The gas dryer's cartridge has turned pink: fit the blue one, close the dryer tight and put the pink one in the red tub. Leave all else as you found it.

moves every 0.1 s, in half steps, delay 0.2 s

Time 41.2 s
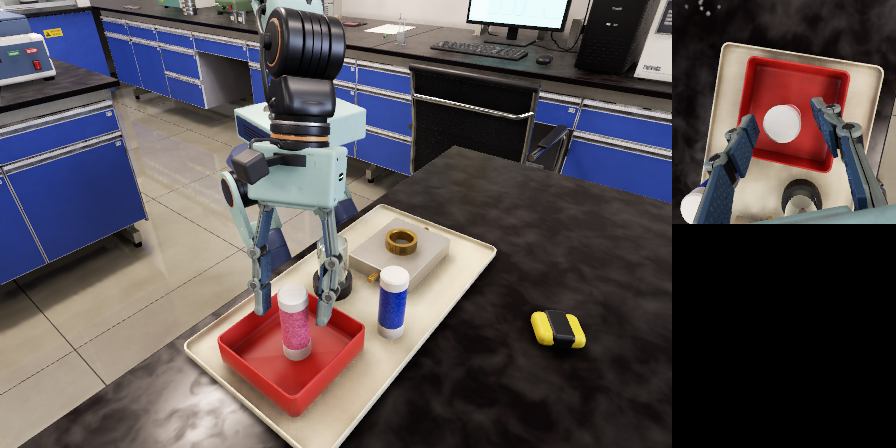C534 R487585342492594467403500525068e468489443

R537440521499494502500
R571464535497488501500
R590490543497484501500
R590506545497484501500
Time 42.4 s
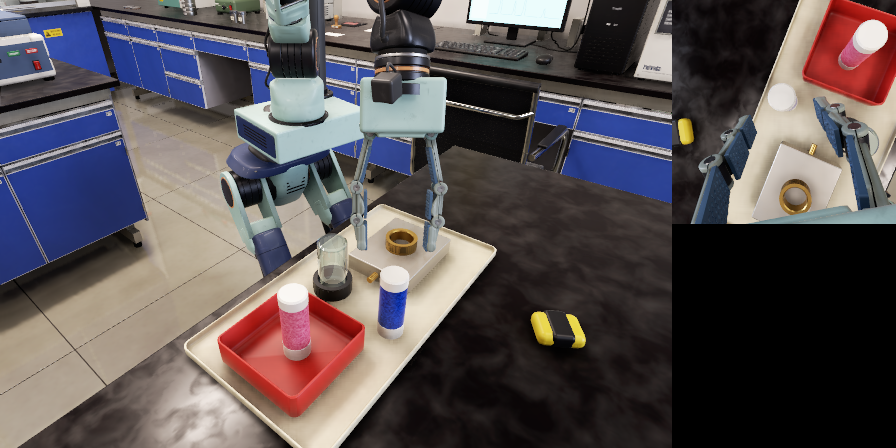C534 R519574358498592462400500505070e479478455

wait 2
R499508494
R497518486500500500490
R498534479
R497546476500502500500
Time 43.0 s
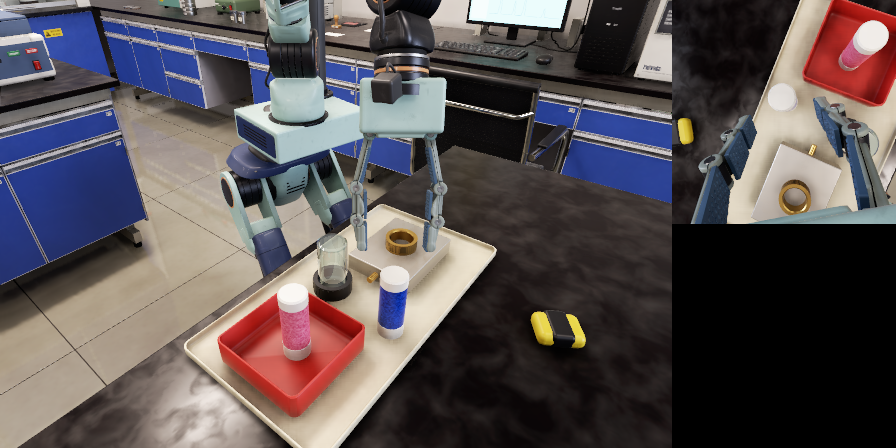C534 R519574358498592462400500505070e479478455

R499548477
R500540483
R499530487
R498520492
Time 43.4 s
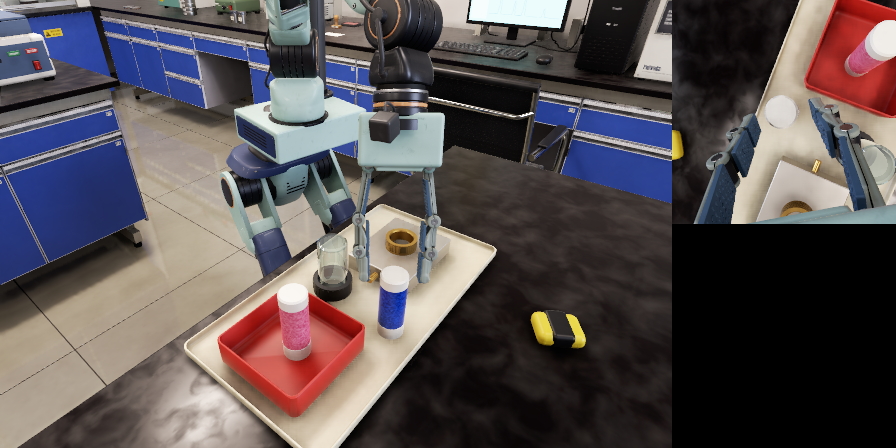C534 R518583353498592462400500506060e480483448

R498510496
R500502500
hold
R500500500500500500460
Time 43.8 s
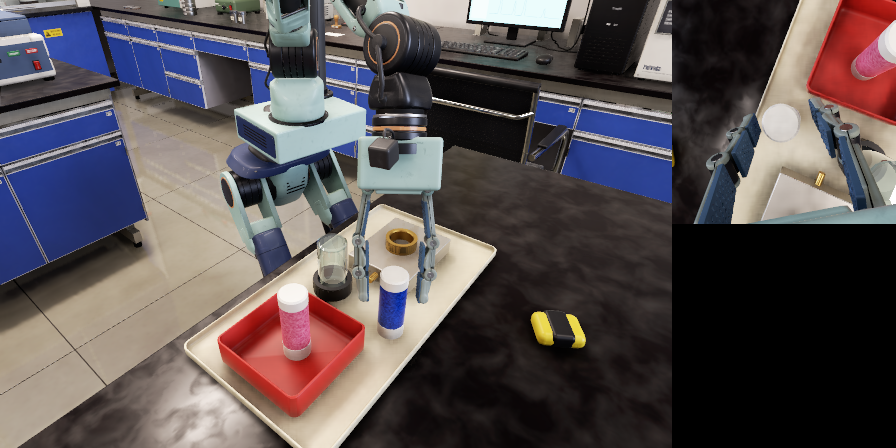C534 R518588351498592462400500506060e480485446

R500500500500500500460
R500500500500500500460
R500500500500500500460
R500500500500500500464
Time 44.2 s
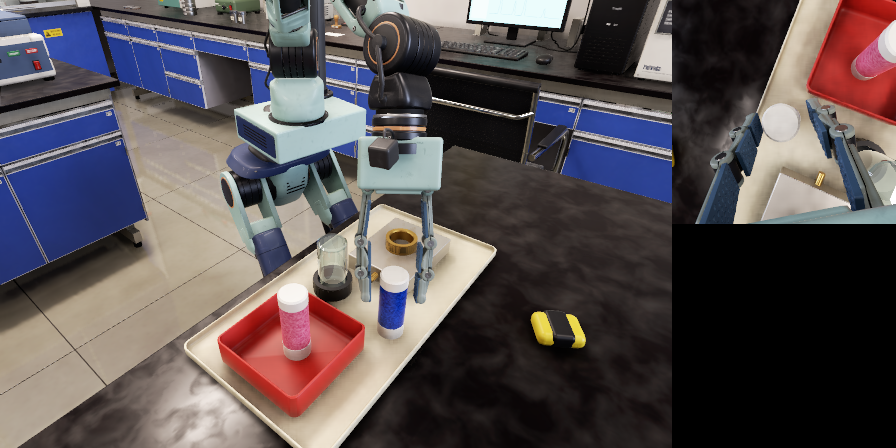C534 R518588351498592462400500506054e480485446

hold
hold
hold
hold
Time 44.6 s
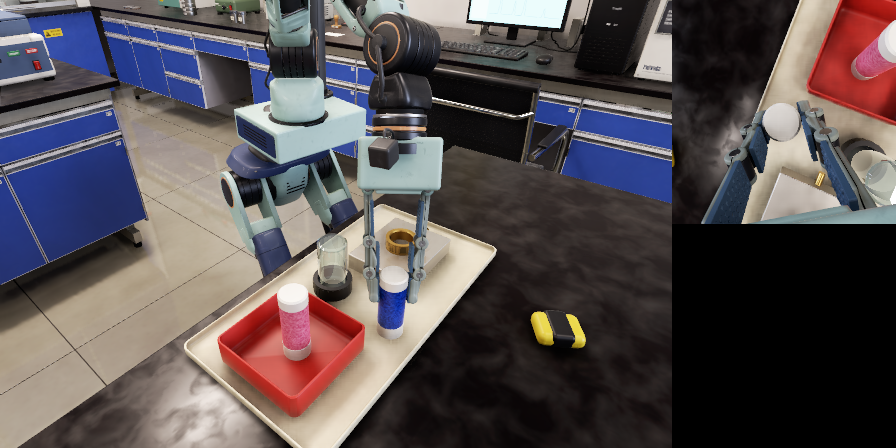C534 R518588351498592462400500506034e480485446

hold
R500488500
R501472503
R503448514500498500500
R507432532500496500500
R514442561500494500500
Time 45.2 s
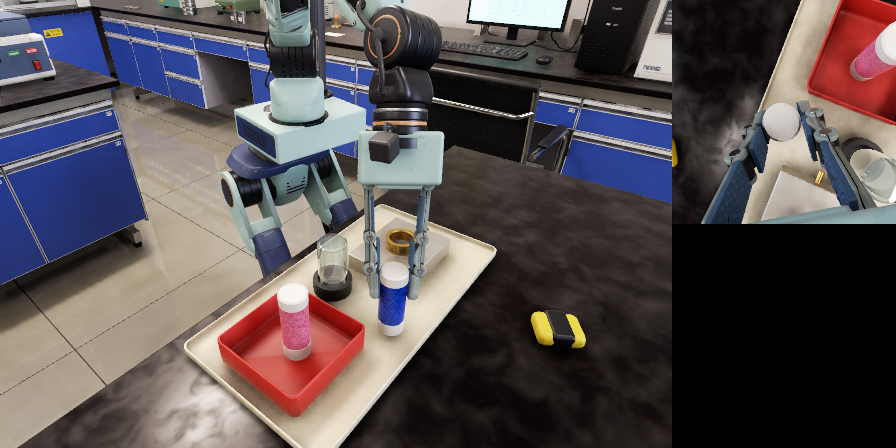C534 R518585351498592462400500506034e480484447

R520464587500492500500
R524480599500490500500
R524488602503488499500
R524492595503490499500
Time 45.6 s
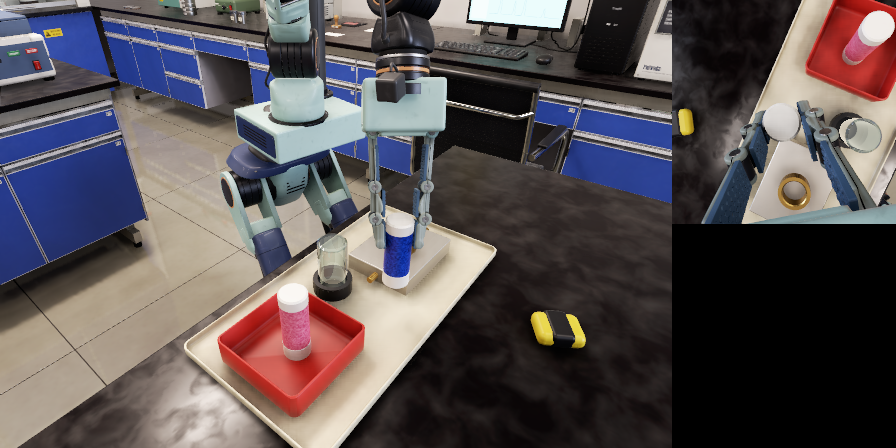C534 R521574364500592461400500501034e479475459

R521494582502492501500
R513496558502494501500
R508498537503496499500
R503500517
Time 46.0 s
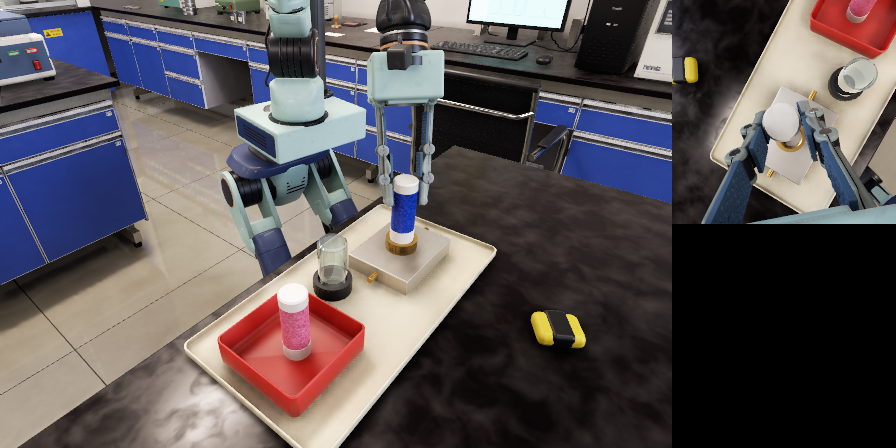C534 R525572384503592461400500494034e479467475

hold
hold
hold
R500508500
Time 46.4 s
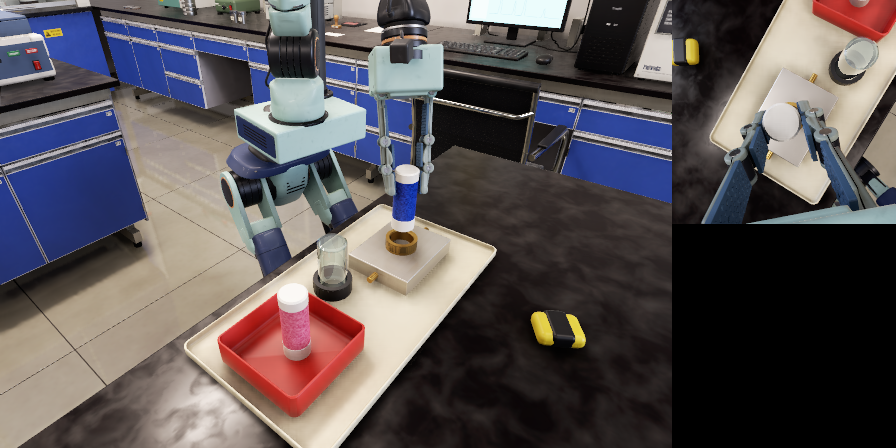C534 R526572389503592462400500492034e479465479

R500516500
R501520498
R500520500
R500518500
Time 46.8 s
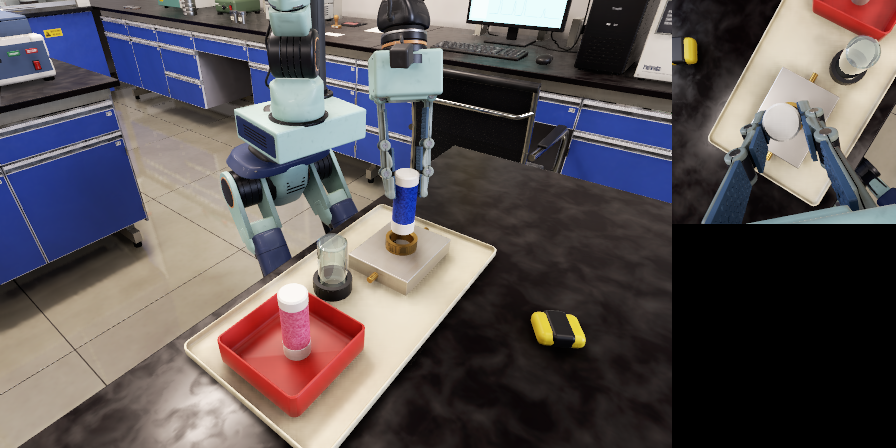C534 R526573389503592462400500492034e480466478

R500516500
R500516500
R500516500
R500514500e495504489
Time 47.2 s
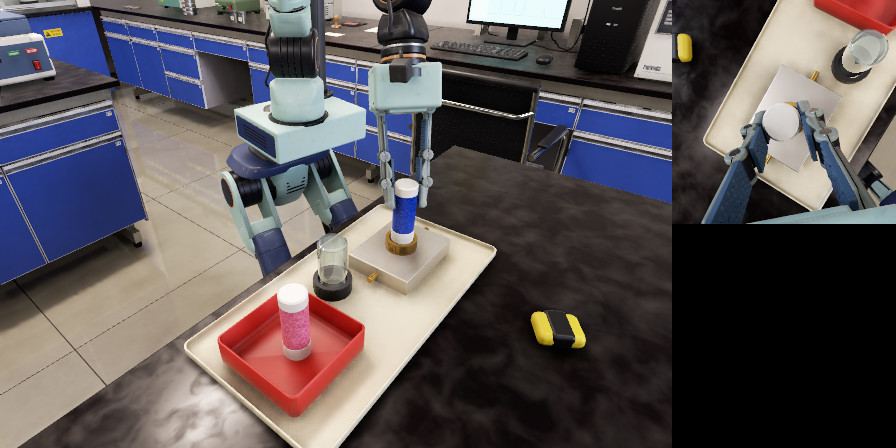C534 R526578389503592462400500492034e480467476

R500510500
R500506500
hold
hold
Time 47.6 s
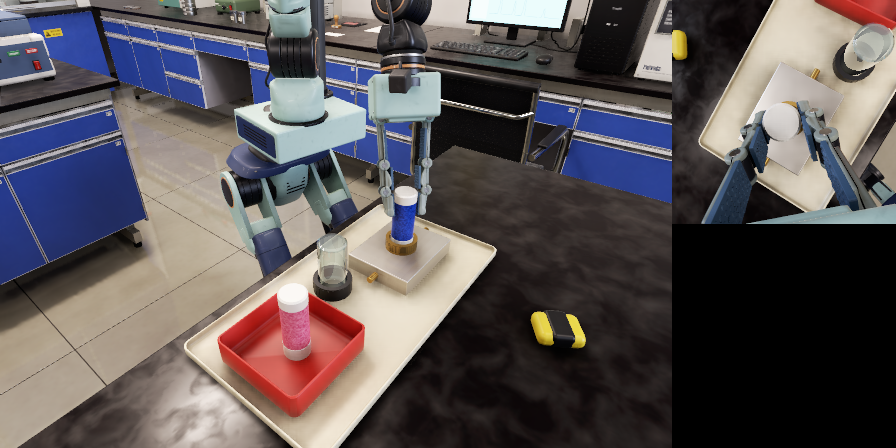C534 R526580389503592462400500492034e479467474

R500500500500500500526
hold
hold
hold
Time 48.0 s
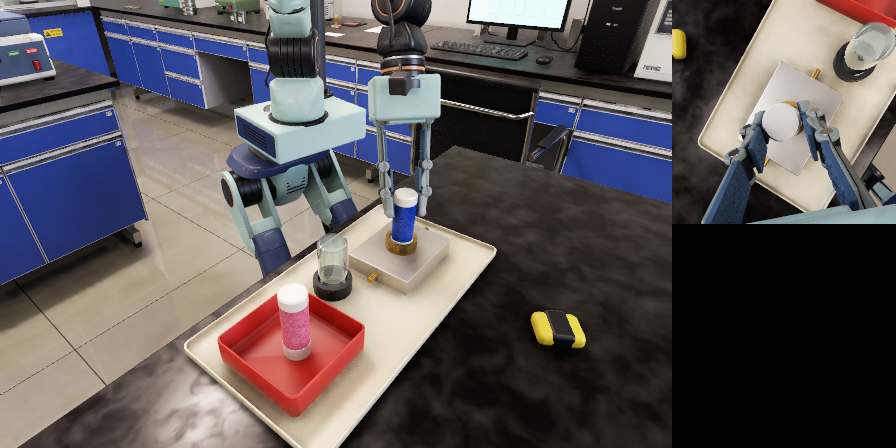C534 R526581389503592462400500492039e480468473

hold
hold
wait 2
R500490500500500500510
R500476500
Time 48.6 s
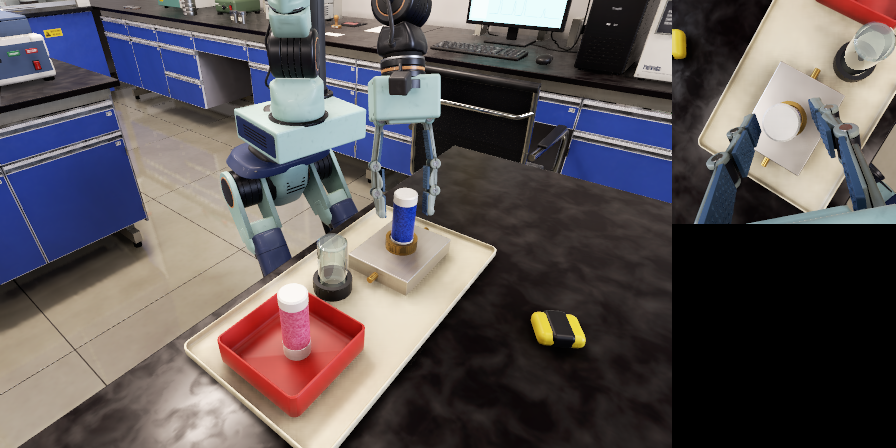C534 R526581389503592462400500492060e480468473

R500454500
R498438499
R489422495500502500500
R474426489502506501500
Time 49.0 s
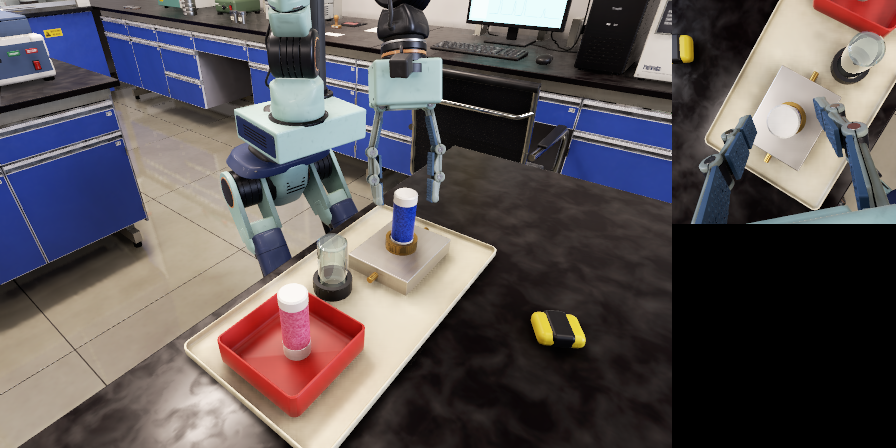C534 R526574389503592462400500492070e479466476

R448462476503512499500
R427508469503518499500
R419536463503520499500
R423544466503520499500
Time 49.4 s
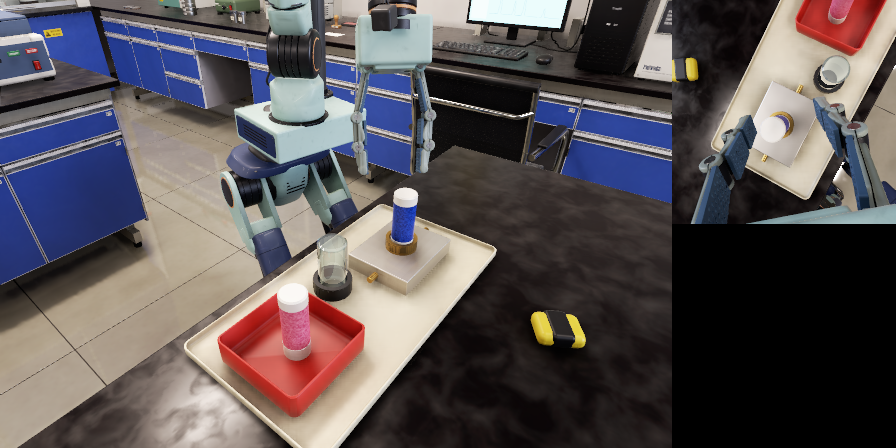C534 R518562386501593463400500499070e478464483

R434544472502518501500
R446542480502514501500
R471536489
R488526496
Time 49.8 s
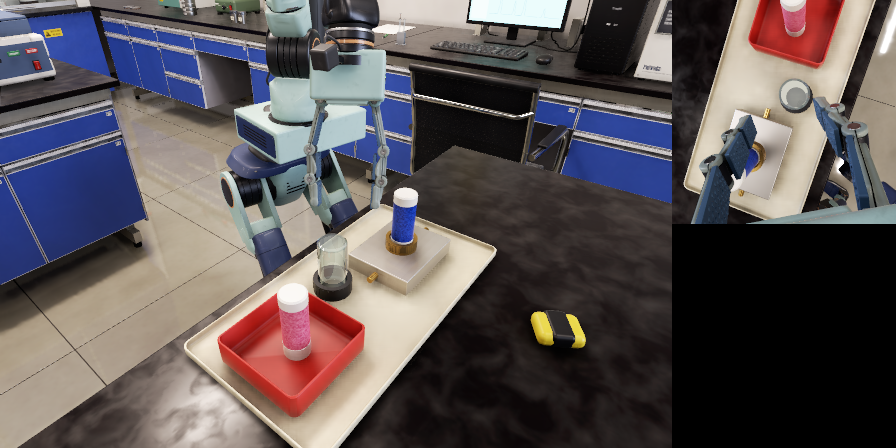C534 R502572378496594465401500513070e474467476

R498514499499502502500
hold
hold
hold
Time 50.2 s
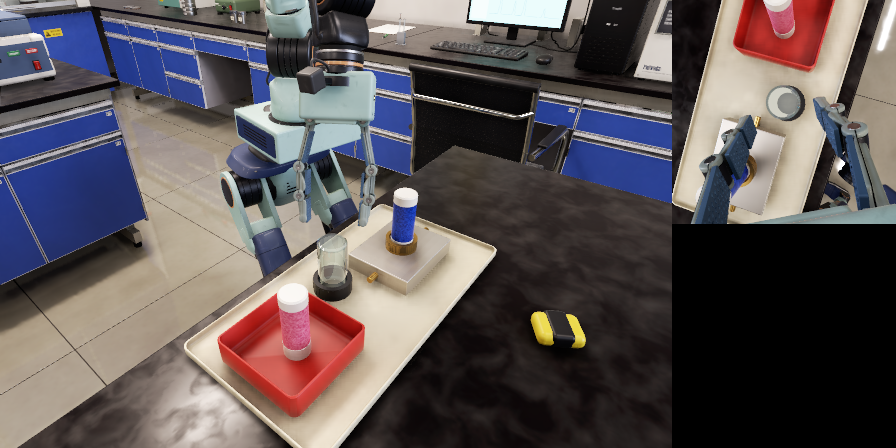C534 R500577377495594465401500515070e473468472

R499508497500500500497
R499518494
R497534486
R495548482
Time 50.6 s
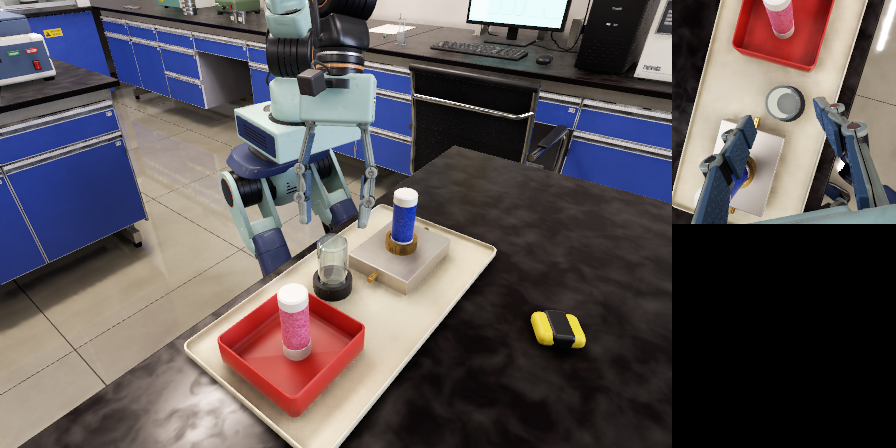C534 R499577377495594465401500515069e473468471

R497548483
R497540486
R498528489
R498520492
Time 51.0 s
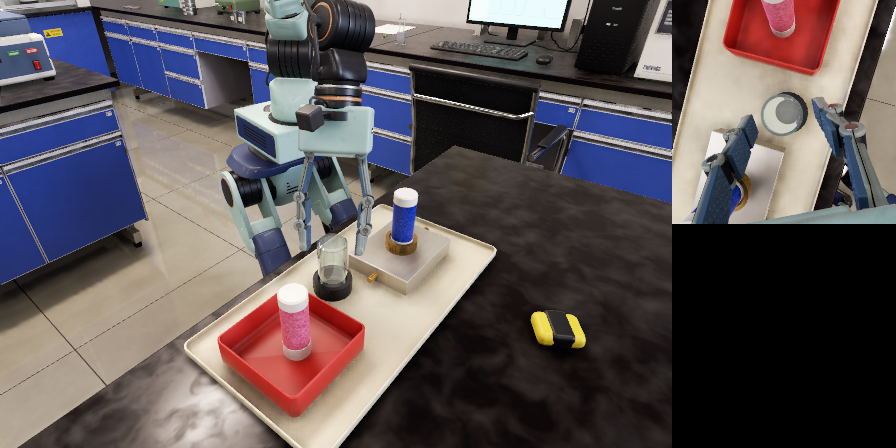C534 R499587373495594466401500515067e473472464

hold
R500502500
R500500500
R500500500500500500460
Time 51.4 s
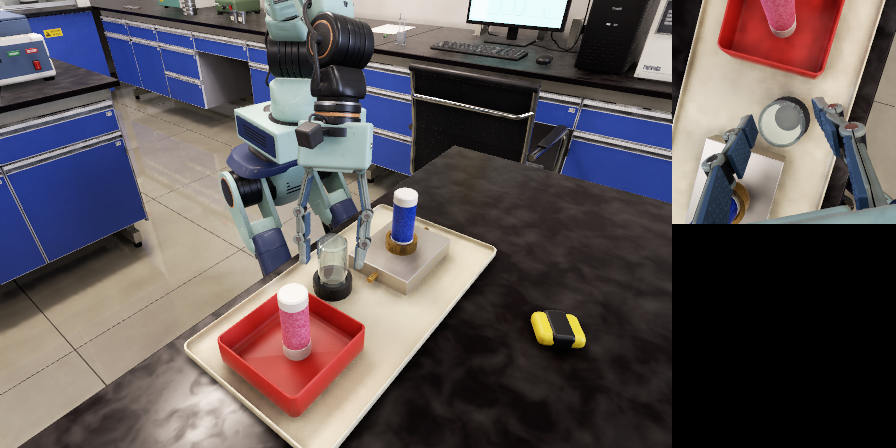C534 R499591372495594465401500515067e473474461

R500500500500500500460
R500500500500500500460
R500500500500500500460
R500500500500500500460
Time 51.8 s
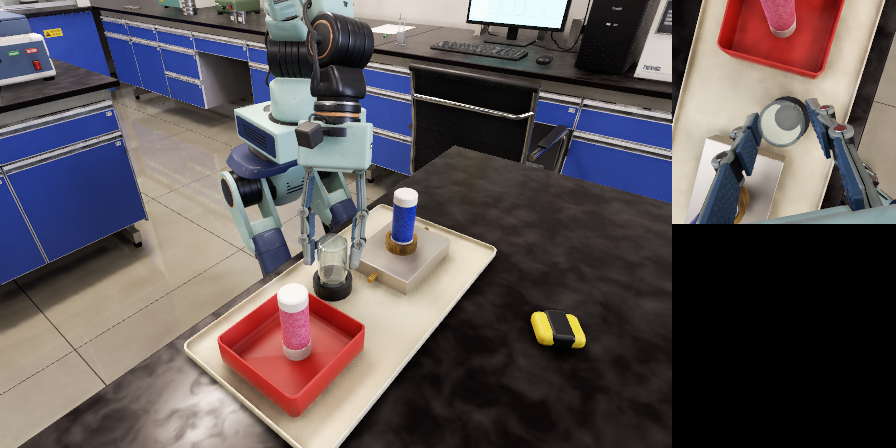C534 R499591372495594465401500515047e473474461

R500500500500500500490
R500500500500500500490
R500500500500500500490
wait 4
R500488500
R500474500
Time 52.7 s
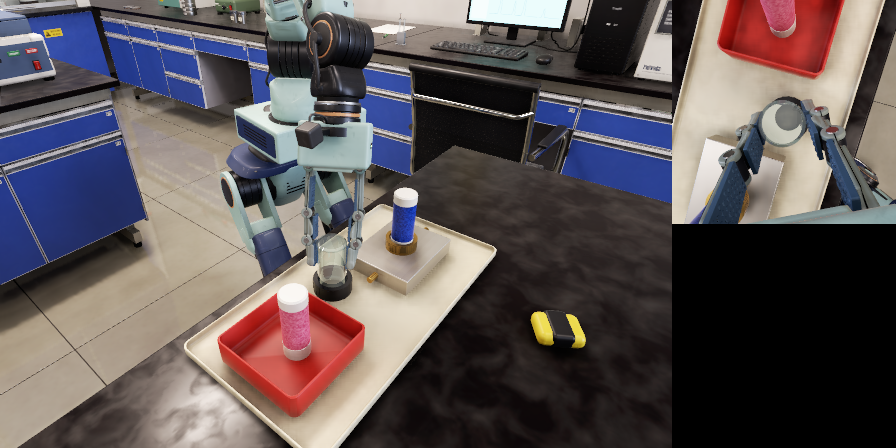C534 R499591372495594465401500515043e473474461

R500450500
R500430500
R502412501
R503404499
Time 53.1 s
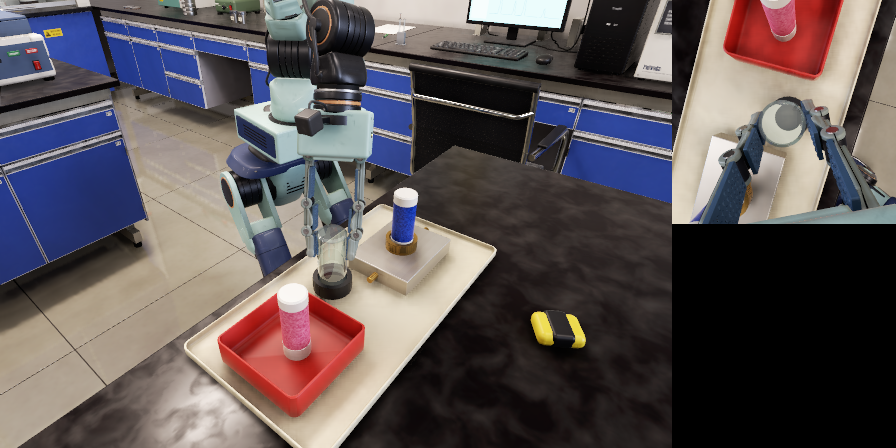C534 R499587372495594465401500515043e473472464

R513404506500496500500
R526408515500492500500
R547426527500488500500
R564444537502486501500
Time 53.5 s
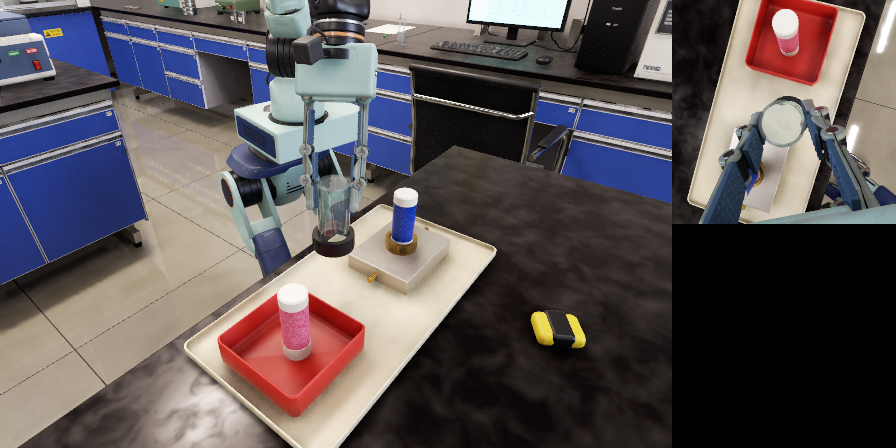C534 R499567372495594465401500515043e473468473

R576460545502482501500
R581472549500480500500
R576480545501482498500
R564488537501484498500
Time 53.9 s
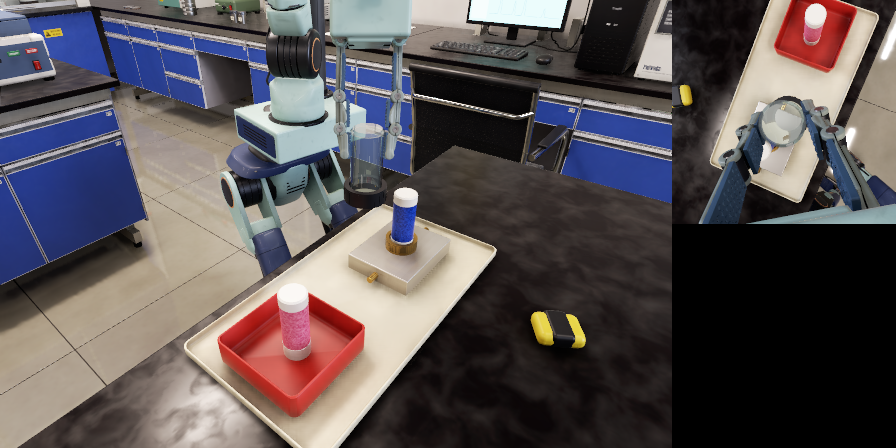C534 R513551381498594465400499503043e477465482

R538504522501490498500
R516516509
R503514502
hold
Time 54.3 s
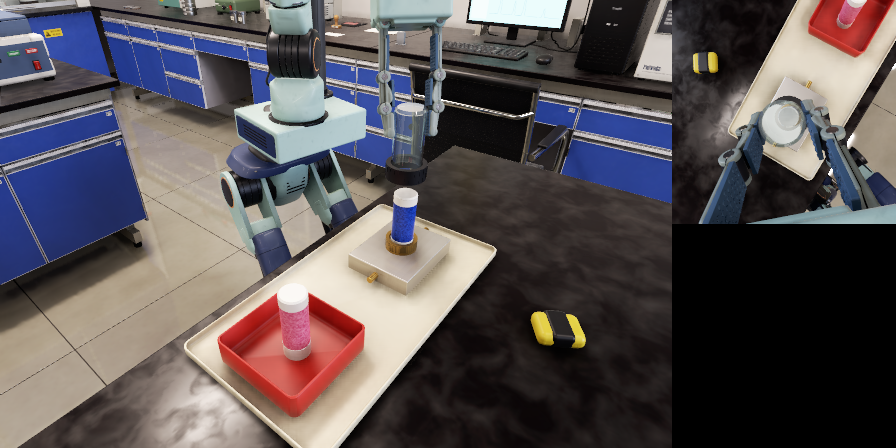C534 R526549389503594465400500492043e479464486

hold
hold
R500510500
R500522500
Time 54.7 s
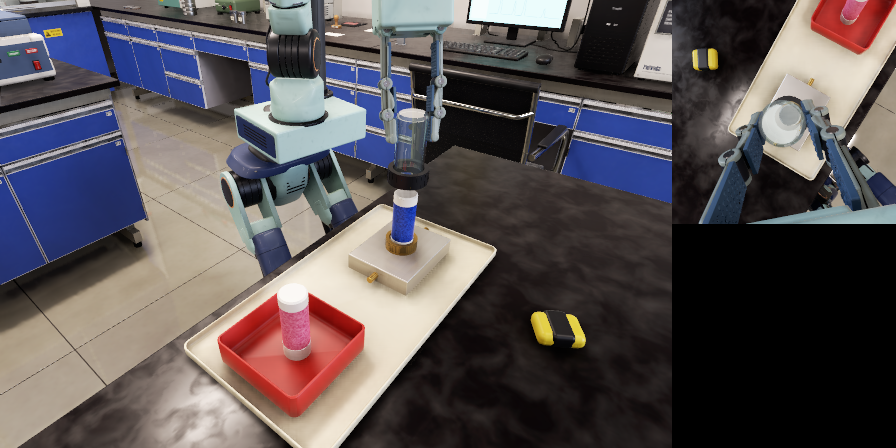C534 R526551389503594465400500492043e479464485

R499530497
R499532497
R500534500
R499532502
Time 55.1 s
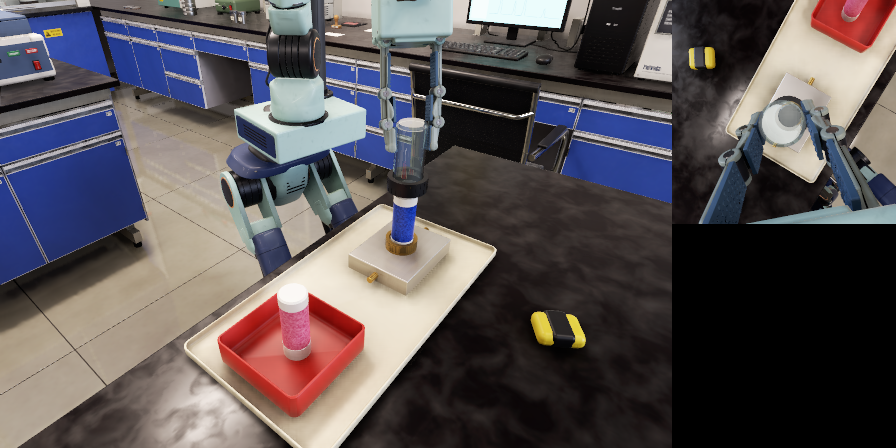C534 R526555389503594465400500492043e479464484

R499542502e494504481
R500554500e492508473
R500560500499500502500
R500558500
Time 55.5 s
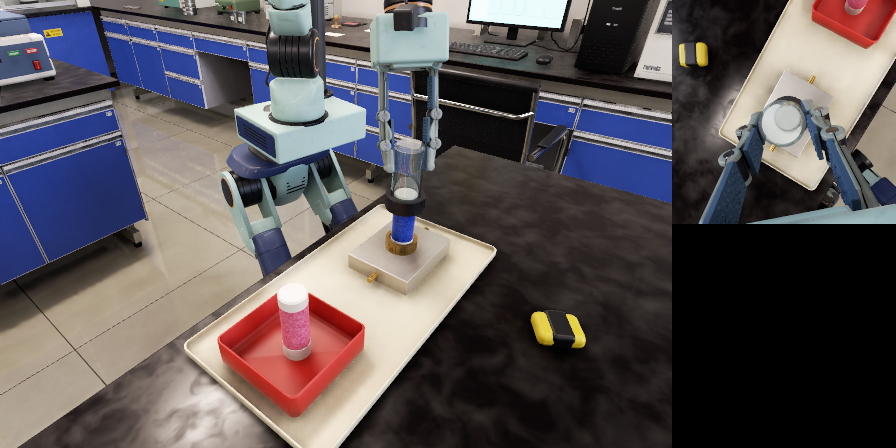C534 R526562389503594465400500492043e478465480

R500546500
R500530500
R501522503
R499516502
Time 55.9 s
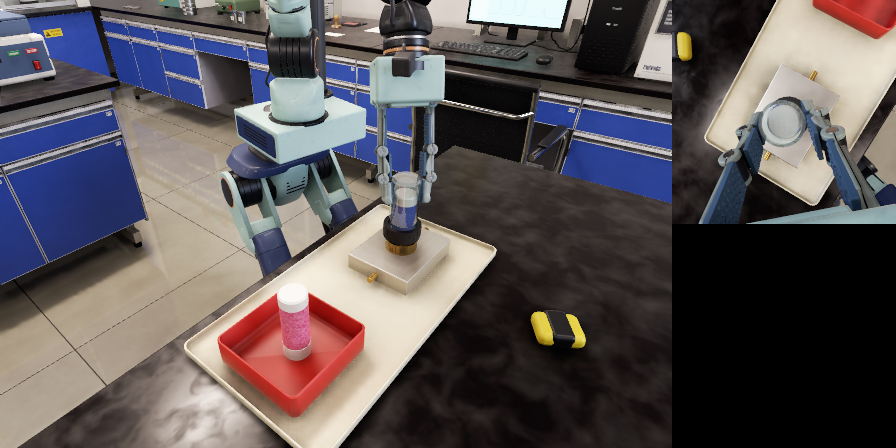C534 R526576389503594465400499491043e479467474

R498508499
R500502500
R500500500
hold
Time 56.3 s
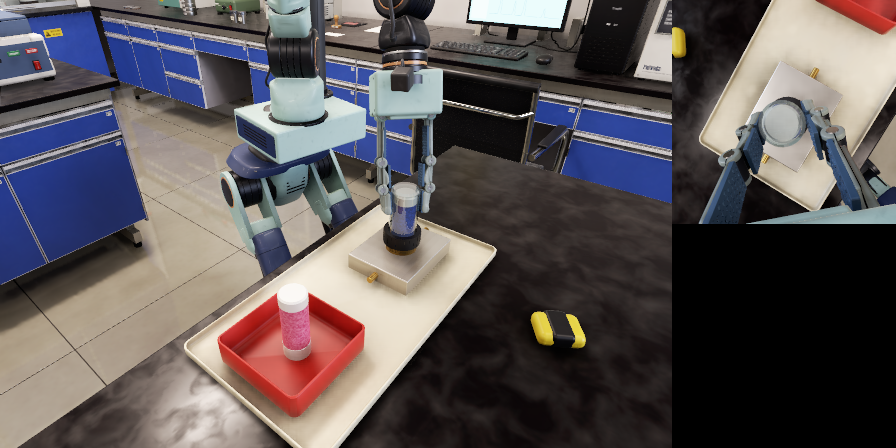C534 R526579389503594465400500491043e479468473

R500500500500500500527
hold
hold
hold
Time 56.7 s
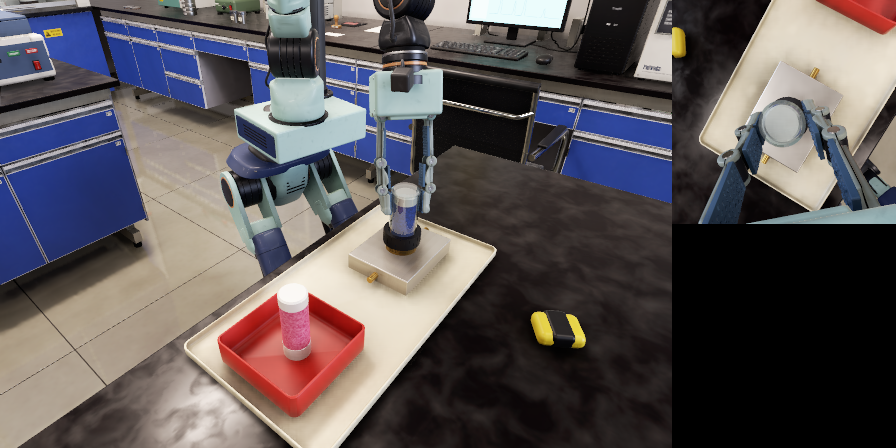C534 R526579389503594465400500491049e479468472

hold
hold
R500500500500498500500
R500502500504496501500
R500506500508492503500
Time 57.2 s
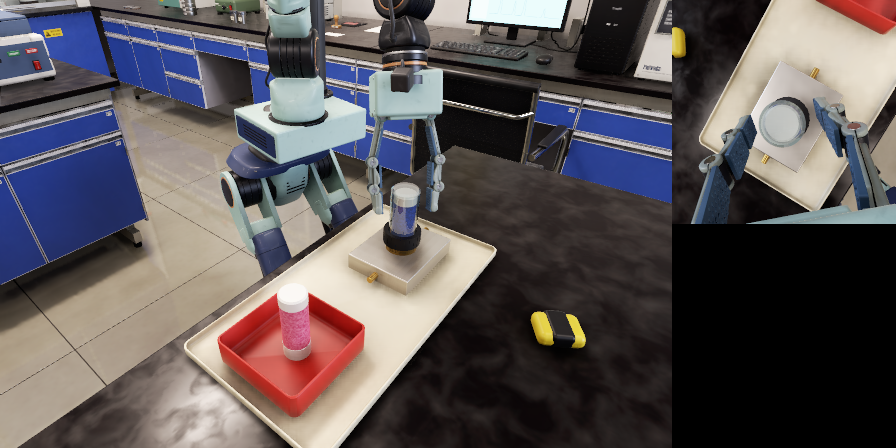C534 R526580389503594465400500492070e479468472

R499512497515482506500
R499518497523474509500
R501522498530468509500
R500526500534464507500
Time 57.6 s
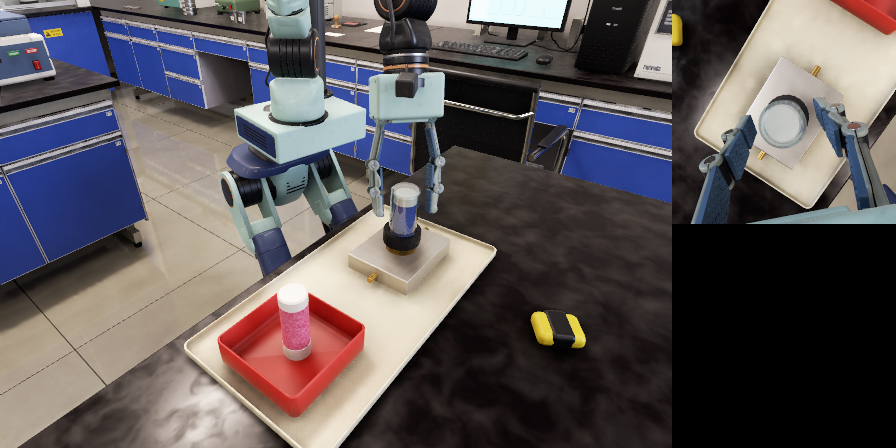C534 R526581389502596471401498484070e477470468

R500532500529470503500
R501536498520478502500
R503532499510486502500
R500526500
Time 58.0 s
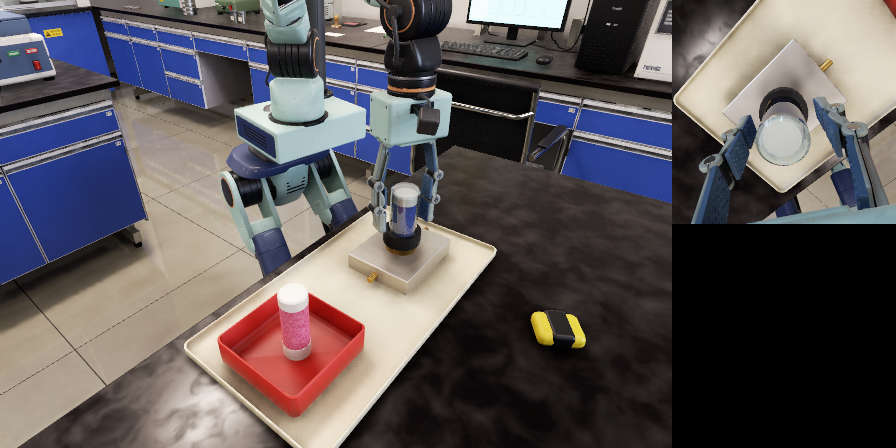C534 R526587389501600495408499460070e474479453

R499514502500500500500
hold
hold
R500500500500500500494
